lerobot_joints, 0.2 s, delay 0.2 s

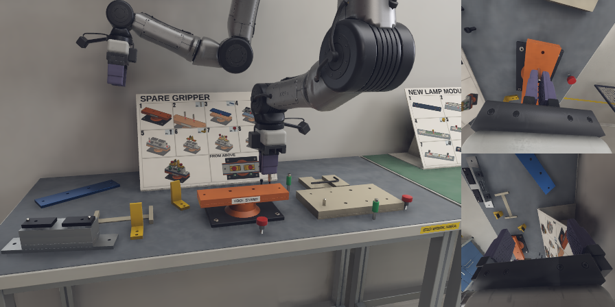R joints 4 2 5 109 11 -106 -2, 435 -256 313, 14 13 -98, 1 -99 -13, 94. L joints -1 16 -84 94 1 -78 85, 70 -2 114, 0 0 -100, -1 100 0, 7. Torso joints 745. Base. Camera 336 771 392, -21 -94 -28, -98 21 0
{"right_j1.pos": 4.5, "right_j2.pos": 2.4, "right_j3.pos": 5.2, "right_j4.pos": 108.6, "right_j5.pos": 10.6, "right_j6.pos": -105.7, "right_j7.pos": -1.6, "right_grip.pos": 100, "left_j1.pos": -1.1, "left_j2.pos": 16.0, "left_j3.pos": -83.7, "left_j4.pos": 94.2, "left_j5.pos": 0.6, "left_j6.pos": -78.3, "left_j7.pos": 84.6, "left_grip.pos": 7, "t1.pos": 745.4, "forward.pos": 0.0, "left.pos": 0.0, "turn_left.pos": 0.0}

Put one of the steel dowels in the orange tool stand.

{"right_j1.pos": 4.5, "right_j2.pos": 2.4, "right_j3.pos": 5.2, "right_j4.pos": 108.6, "right_j5.pos": 10.7, "right_j6.pos": -105.7, "right_j7.pos": -1.6, "right_grip.pos": 100, "left_j1.pos": 2.2, "left_j2.pos": 13.4, "left_j3.pos": -81.6, "left_j4.pos": 89.0, "left_j5.pos": 4.3, "left_j6.pos": -76.3, "left_j7.pos": 81.5, "left_grip.pos": 0, "t1.pos": 745.8, "forward.pos": -0.1, "left.pos": 0.0, "turn_left.pos": 0.0}
